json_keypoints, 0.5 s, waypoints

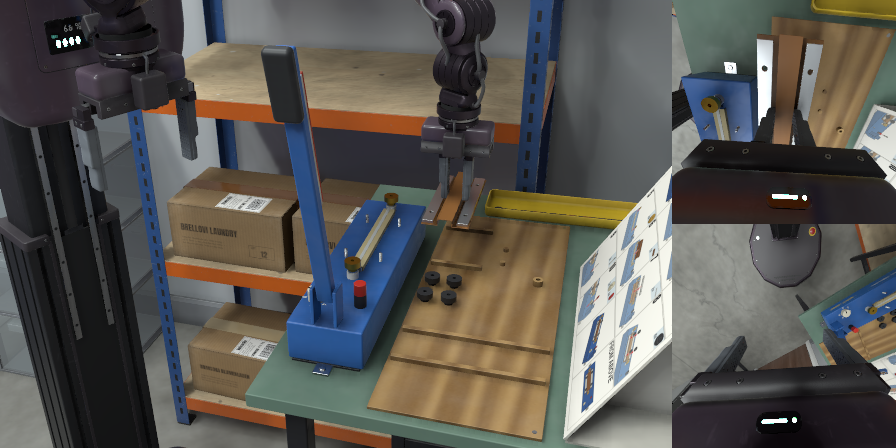R 267 -32 325, 0 0 -100, 0 100 0, 110. L 299 512 111, 0 1 -100, 88 47 0, 24. Base. Camera 1037 -448 676, -65 60 -46, 69 72 -3
{"right": {"points": [267.7, -31.6, 444.6, 267.4, -97.1, 324.8, 267.4, 32.9, 324.3]}, "left": {"points": [299.2, 510.7, 230.6, 318.8, 521.8, 110.7, 279.7, 501.2, 110.5]}, "base": [0.0, 0.0, 0.000]}

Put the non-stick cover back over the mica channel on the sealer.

{"right": {"points": [267.7, -32.3, 444.7, 267.5, -97.6, 324.8, 267.5, 32.4, 324.5]}, "left": {"points": [265.8, 392.9, 239.8, 280.0, 400.2, 119.8, 250.8, 384.8, 119.9]}, "base": [0.0, 0.1, -0.001]}
